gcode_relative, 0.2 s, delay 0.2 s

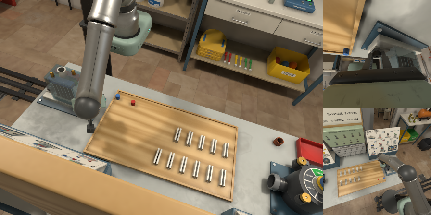R 85 -464 56, -36 57 -73, -84 -54 0, 25. Base. Camera 421 -898 757, -6 59 -81, 95 28 13

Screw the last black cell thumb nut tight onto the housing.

G91 G1 X-0.3 Y0.1 Z0.0 A-0.1 B0.0 C-5.2 S0.0
